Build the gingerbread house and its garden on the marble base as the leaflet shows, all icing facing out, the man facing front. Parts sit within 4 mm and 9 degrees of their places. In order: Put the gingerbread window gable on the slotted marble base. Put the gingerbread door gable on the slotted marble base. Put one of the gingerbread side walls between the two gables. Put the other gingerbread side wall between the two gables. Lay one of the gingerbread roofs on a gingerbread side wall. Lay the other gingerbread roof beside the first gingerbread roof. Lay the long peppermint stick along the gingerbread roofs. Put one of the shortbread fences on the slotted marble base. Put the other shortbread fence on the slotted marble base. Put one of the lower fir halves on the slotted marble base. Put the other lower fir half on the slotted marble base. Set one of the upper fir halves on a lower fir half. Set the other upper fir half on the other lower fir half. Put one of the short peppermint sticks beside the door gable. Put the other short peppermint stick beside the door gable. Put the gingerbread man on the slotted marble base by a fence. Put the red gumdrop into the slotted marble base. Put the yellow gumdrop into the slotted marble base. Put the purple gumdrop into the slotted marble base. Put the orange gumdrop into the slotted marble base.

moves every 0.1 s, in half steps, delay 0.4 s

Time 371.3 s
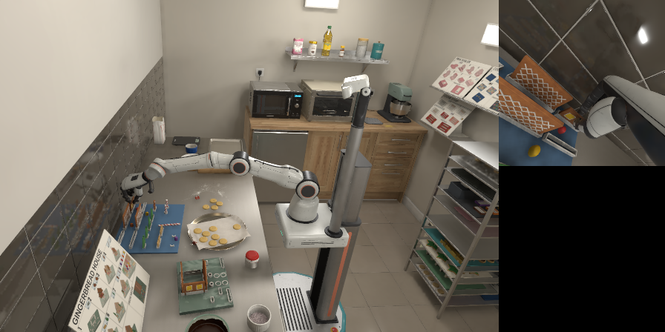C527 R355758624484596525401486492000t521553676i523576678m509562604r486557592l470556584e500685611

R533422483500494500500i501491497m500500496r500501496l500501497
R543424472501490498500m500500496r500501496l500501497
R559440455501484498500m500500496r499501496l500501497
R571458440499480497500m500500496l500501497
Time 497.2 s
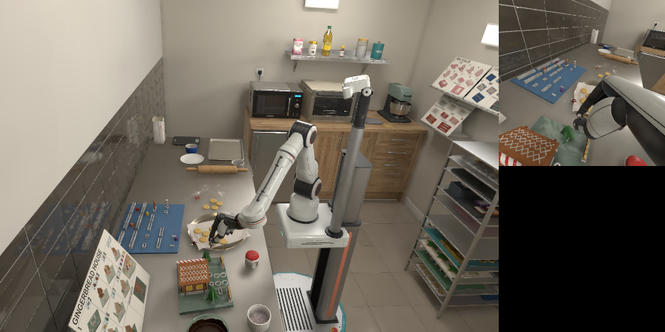C527 R477742527455589490471497596000t522552676i523578678m509564590r486560580l469560572e565629573

R491536425
R489530446
R493516474
R496504494
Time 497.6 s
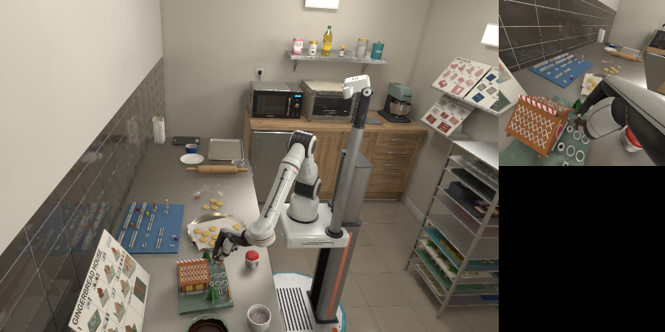C527 R482747508456589488467496594000t522552676i523578678m509564590r486560580l469560572e564635563

hold
hold
hold
hold
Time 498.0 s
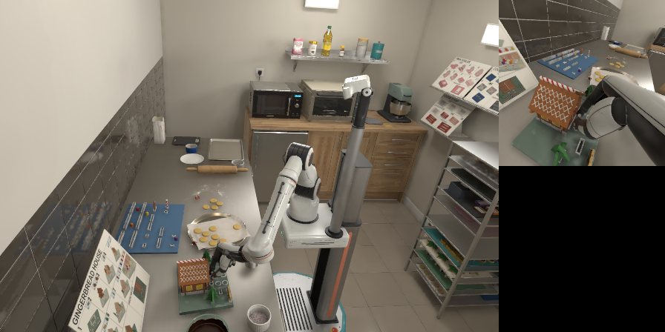C527 R480754496457589487465497594000t522552676i523578678m509564590r486560580l469560572e561643553

R499502502503498499500
R497508501
R497512501501500498500
R499512502
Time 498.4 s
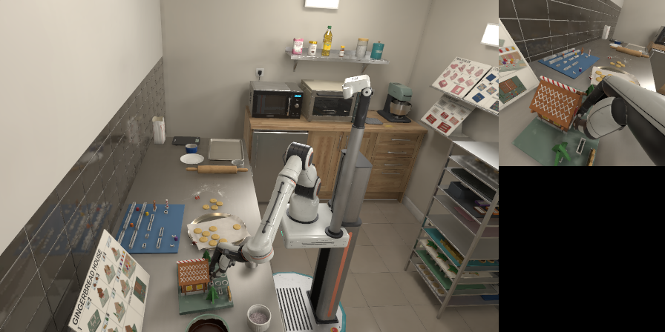C527 R480753496457589485464498593000t522552676i523578678m509564590r486560580l469560572e561643554

R501516503
R503516503
R503510503
R502502501
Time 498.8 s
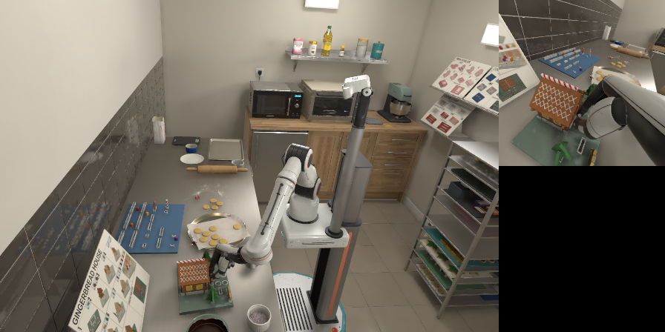C527 R479756496458590486464497593000t522552676i523578678m509564590r486560580l469560572e560644553

hold
hold
hold
hold
